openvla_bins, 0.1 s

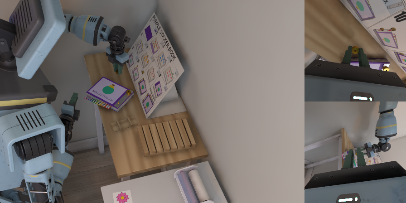R -342 -19 1723, 15 -74 65, 13 -64 -76, 12. L -166 -151 1884, -4 68 74, 72 53 -44, 20. Base. Camera 2154, 4 -68 -73

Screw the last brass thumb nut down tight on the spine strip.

128 128 128 128 128 128 28 130 133 112 127 110 111 28 128 128 128
